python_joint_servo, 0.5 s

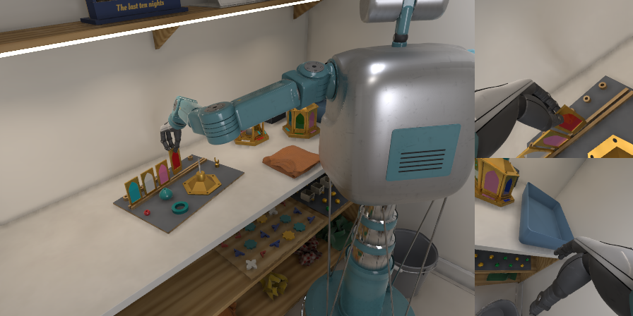R joints 10 25 -5 139 18 -101 23, 399 -253 142, 0 0 -100, 100 0 0, 96, tips 15 -12 123, 21 106 124, 4 106 125. L joints 113 121 -115 100 54 -50 42, 269 698 142, 2 3 -100, -65 -76 -4, 0, tips 15 -38 124, 21 -54 125, 4 -53 126. Torso joints 350. Base. Camera -878 512 733, 87 -4 -50, -8 -100 -6
right.servo_j([0.170, 0.443, -0.094, 2.421, 0.320, -1.767, 0.395])
right.gripper.move(0.096)
right.move_thumb(0.015, -0.012, 0.123)
right.move_index(0.021, 0.106, 0.124)
right.move_middle(0.004, 0.106, 0.125)
left.servo_j([1.964, 2.107, -2.008, 1.752, 0.944, -0.871, 0.741])
left.gripper.move(0.000)
left.move_thumb(0.015, -0.038, 0.124)
left.move_index(0.021, -0.054, 0.125)
left.move_middle(0.004, -0.053, 0.126)
torso.move(0.350)
base.move(0.000, 0.000, 0.000)

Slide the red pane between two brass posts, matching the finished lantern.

right.servo_j([0.174, 0.443, -0.094, 2.424, 0.322, -1.772, 0.396])
left.servo_j([1.953, 2.026, -1.828, 1.954, 0.960, -1.145, 0.854])
left.move_thumb(0.016, -0.048, 0.121)
left.move_index(0.021, -0.049, 0.123)
left.move_middle(0.005, -0.048, 0.123)
torso.move(0.348)
